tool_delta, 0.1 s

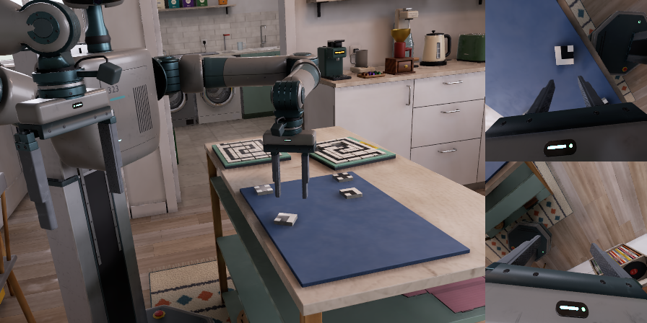R -263 251 623, 0 100 0, -45 0 -89, 128. L 98 445 1071, 0 100 2, -96 -1 28, 60. Base. Camera 509, -2 31 95, 100 7 0

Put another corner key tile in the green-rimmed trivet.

R500500500 L552504509500501508500 B500500500
